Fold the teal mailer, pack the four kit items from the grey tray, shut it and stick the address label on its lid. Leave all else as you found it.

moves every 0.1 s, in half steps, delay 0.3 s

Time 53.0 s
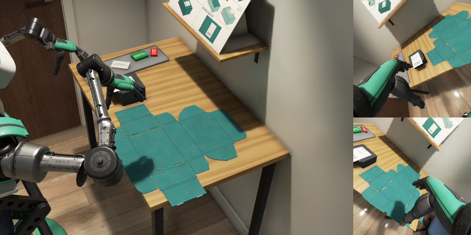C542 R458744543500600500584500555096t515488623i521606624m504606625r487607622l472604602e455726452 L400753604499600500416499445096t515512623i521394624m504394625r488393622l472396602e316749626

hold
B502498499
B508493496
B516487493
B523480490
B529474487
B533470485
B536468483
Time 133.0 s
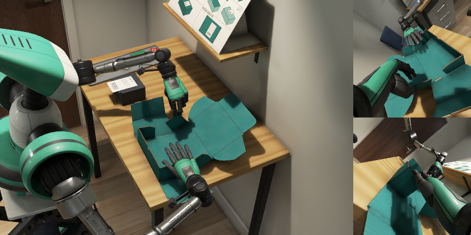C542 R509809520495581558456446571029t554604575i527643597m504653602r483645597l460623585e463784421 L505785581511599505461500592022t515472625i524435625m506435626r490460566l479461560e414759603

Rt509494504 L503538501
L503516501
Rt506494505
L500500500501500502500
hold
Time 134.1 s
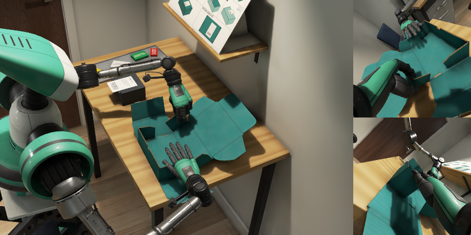C542 R509809520495581558456446572029t555604574i527643597m504653602r483645597l460623585e464784421 L506795582507600503461500592016t515469625i524437625m506438626r490460566l479461560e415761601

Lt500495500i500505500m500506500
Rt507494504 Lt500495500i500505500m500505500
Rt506494505 Lt500499499i500505500m500501499
L501502502t500495499i499502500m500503499
Rt506495505 Lt502483494i498505497m499509495r500500498l500500499
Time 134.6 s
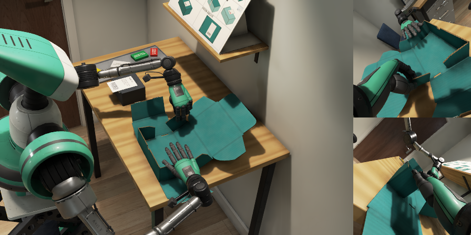C542 R509809520495581558456446572030t556604574i527643597m504653602r483645597l460623585e464784421 L506795582507600503460500592002t515462625i524444625m507446626r490460566l479461560e415761601

Lt503472489i497510495m498514493r500500497l501500497
Rt506494504 Lt504468484i497513493m498517490
L493500495503500492500i497513494r500500497l501499497
Rt507493505 L479498486505500484500r500500497e455514522
Rt510493504 L470500480508500480500t505470485l500500498
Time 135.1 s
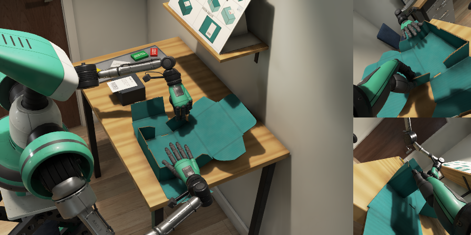C542 R509809520495581558456446571029t555604574i527643597m504653602r483645597l460623585e463784421 L506795582507600503461500592000t514460625i523447625m503447626r490460564l479461558e415761601

Rt511493504 L465504480509500478500r500500497l500500498
L466508481509500478500
L464514482509500478500i497514494r500499497l500499498
L465520484511500477500
Rt508494503 L465526484512500474500
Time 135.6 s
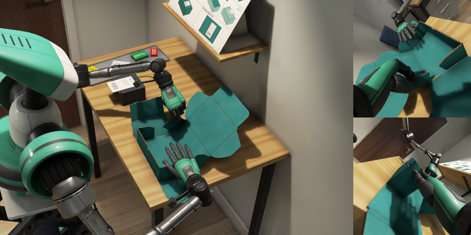C542 R509809520495581558456446572030t555603575i527643597m504653602r483645597l460623585e464784422 L500794578524597510460500592000t514459624i523446625m505448626r490460560l479460554e401766606

Rt507494504 L466530486512500474500t505471486i499515493r500499498l500499498
L467534488512500474500
L470536490510500479500
Rt508495504 L473540491507500483500r499498499
Rt507495503 L484534495504500491500
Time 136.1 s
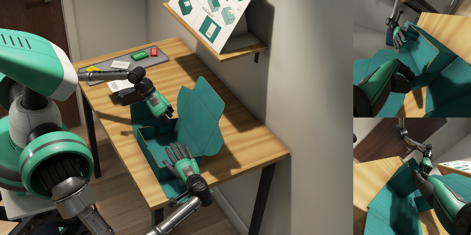C542 R509809520495581558456446572030t554604575i527643597m504653602r483645597l460623585e464784422 L492797574547586521460500592000t514459624i523446625m505448625r490459557l478459551e382769609

Rt504496504 L493524499
Rt501496505
Rt502497504
Rt501497504 Lt505470485m499515492
R498516501496500502500t501497504
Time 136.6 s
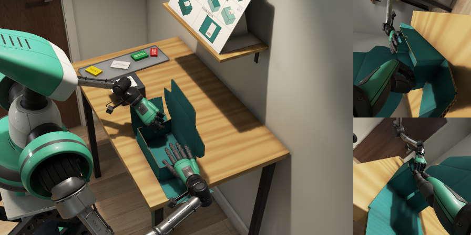C542 R509809520495581558456446572029t553604575i527643597m504653602r483645597l460623585e463784421 L488800572558578525460500592000t514459624i524446625m505448625r490457556l478459551e374769610

R496520500491500513500t501497504
R493520499489500519500t501497504
R490520498488500522500t500498504
R490520498488500522500
R490520498488498522500t500498503
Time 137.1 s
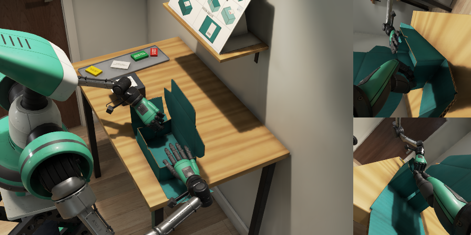C542 R508810519489583555460445573029t551605575i527643597m504653602r483645597l460623585e464784422 L488800572558578525460500592000t514459624i524447625m508448625r490457556l478459551e375769610

R489520501487498522500
R489520501487498522500t500498502
R493518499490500516500t499499502
hold
hold
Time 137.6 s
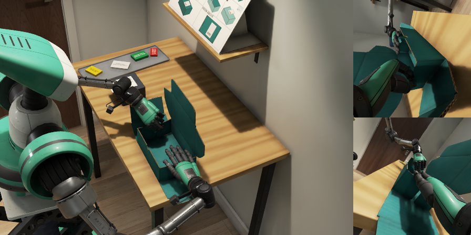C542 R504812518470583547471445578029t551604575i527643597m504653602r483645597l460623585e467783425 L488800572558578525460500592000t514459624i524447625m508448625r490457556l478459551e375769610

Rt498500501l499498503
Rl499497503 L503502501500500500500t506470485
Rl499496504
Rt499500500l500496505
Rt499500500
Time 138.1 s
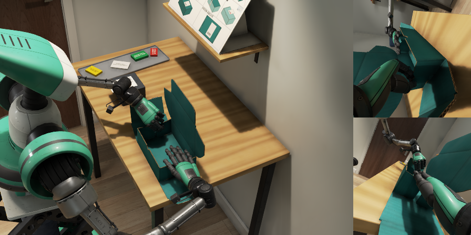C542 R504812518467582546473445579029t550605576i527643597m504653602r483645597l460625582e467783425 L488800572558577525460500592000t514459624i524446625m508448625r490457556l478459551e374769610

R498514501
Rt499501500l499496504 L503500501500500500500
hold
Rl499496504
Rt499500501l499496504
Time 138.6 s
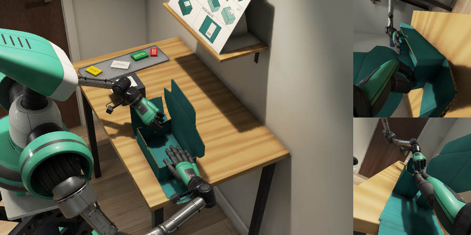C542 R504812518468583546472445579028t550605575i527643597m504653602r483645597l460624584e467783424 L488800573559577526460500592000t515459624i524446625m508448625r490457556l478459551e374769610

Rt500499500l499497504 Lt503481492i497509496m498510495
Rt501499500 Lt500497499i500502499m500502499
Lt500501500i500499500m500499500
Rl500497504 Lt500501500i500499500m500499500
Rt500500501 Lt500501500i500498500m500498500
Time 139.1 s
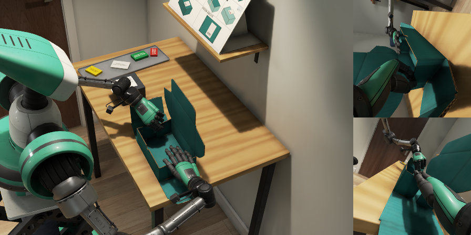C542 R504812518468583546472445579028t551605574i527643597m504653602r483645597l460623585e466783424 L488799573559577526460500592000t515460624i524446625m508447626r490457556l478459551e374769610

Rl500497503 Lt500502500i500498500m500498500
Rt499500501 Lt500507499i500493500m500491499r500502502l500501501
Lt500510499i500490500m499489499r500501504l500501503
Rt497500501l500497503 Lt500508500i500493500r500503504l501502506
Rt499499501 Lm498496500r500501506l500500504
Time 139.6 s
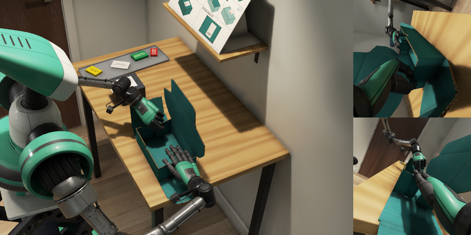C542 R504812518468583546472445579028t553605574i527643597m504653602r483645597l460623585e466783424 L488800573559577525460500592006t515464624i524442625m508443625r490458556l478459551e374769610

Lr500501503l500500502
Rt500499502l500497504 Li499500500r500500502l500500502
Rt501499502l499498503 L494492496500500504500t500504500i499496500m500496500r500500502
L477468489498502505500t500509500i500490500m500491500
Rt499500501 L465448488496502506500t500514500i500485500m500486500r500500502l501500502
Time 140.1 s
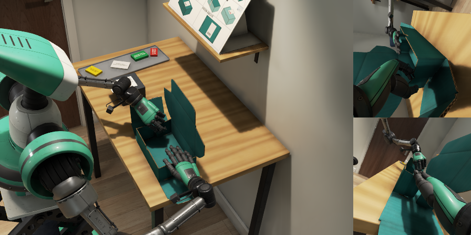C542 R504812518468583546472445579028t551605574i527643597m504653602r483645597l461622586e467783424 L488799573559577525460500592022t515472624i524435625m506434625r490460562l478460556e374769610

Rl499498502 L467442497490500512500t500513500i500488500m500488500r500500502
L480446510485500519500t500508500i500493500
L493454521481502525500
Rl500497504 L498460528479504529500
Rl500496504 L499462530478504531500
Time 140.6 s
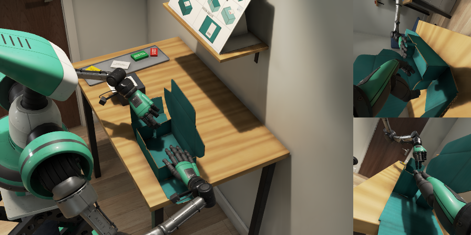C542 R504812518468583546472445579028t552605574i527643597m504653602r483645597l460623585e467783424 L481787571552583520460503592053t515487625i524419625m506419625r490460566l479460559e373763613

Rl500496504 L499462530478502531500
Rl500496504 L499462530477502530500
L498464528477502530500
L498466528479502529500
Rl499497504 L496474536477502525500
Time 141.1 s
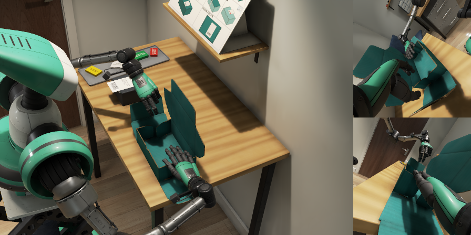C542 R504812518468583546472445579028t551605574i527643597m504653602r483645597l460622586e467783424 L479777578528596500461511592055t515488625i524418625m506418625r490460566l479460559e382760615

L489486548474502515500
Rl499497503 L477500565473502505500
Rt500499501 L469518581470502495500
L464530590468500489500
L462534593467500488500
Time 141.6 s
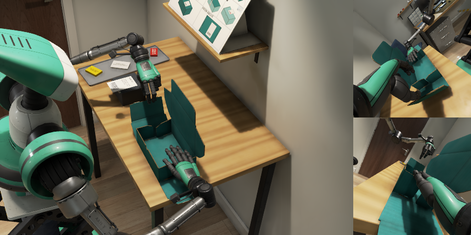C542 R504812518468583546472445579028t551605574i527643597m504653602r483645597l460623586e467783424 L475772588511597477461525588055t515488625i524418625m506418625r490460566l479460559e386759615

Rt500499502 L467528577474500488500
L483518542486500494500
hold
hold
Rl499498502
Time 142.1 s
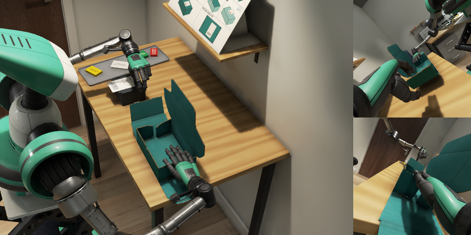C542 R504812518468583546473445579028t551605574i527643597m504653602r483645597l460622586e467783424 L466778607521586454465551579055t515488625i524418625m506418625r490460566l479460559e379762614

hold
Rl499499502
L502500499
Rl500498503
hold
Rt500500501
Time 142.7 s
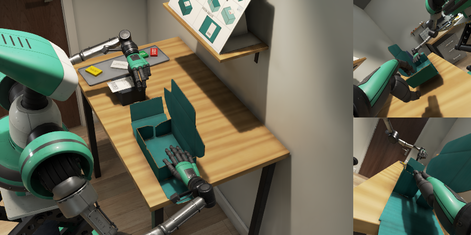C542 R504812518468583546472445579028t551605575i527643597m504653602r483645597l460624584e467783424 L466778607521587454465550579055t515488625i524418625m506418625r490460566l479460559e379762614

Rl500496504
Rt499500500 L502504499
Rt499500500l499497503 L503524496495500498500
Rt500499500l499498503 L504550494489500496500e496518491
Rt499500501 L506564486486500494500
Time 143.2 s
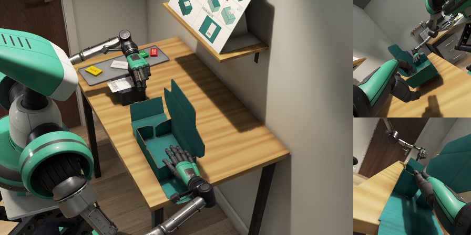C542 R504812518468583546472445579028t551605574i527643597m504653602r483645597l461622585e467783424 L466778607521586454465550579055t515488625i524418625m506418625r490460566l479460559e379762614

Rt498500501 L510564479486500494500
Rt497500501l500495505 L517548467488500495500
Rl500494506 L523526457492500497500
Rt498500501 L525502447
Rl499498502 L526486444
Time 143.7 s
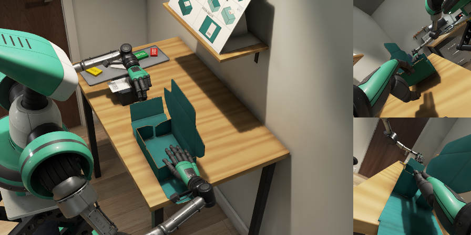C542 R504812518468583546472445579028t551605574i527643597m504653602r483645597l460623585e467783424 L468792602525580445467560573055t515488625i524418625m506418625r490460566l479460559e379769610

Rl499498502 L528482441
L529484438m500497501e506506495
L531492433500500500500i500498500m500495501e508506494
Rl500499501 L533496432i500497500m500493502
Rt503499500 L534502429508500503500i500496500
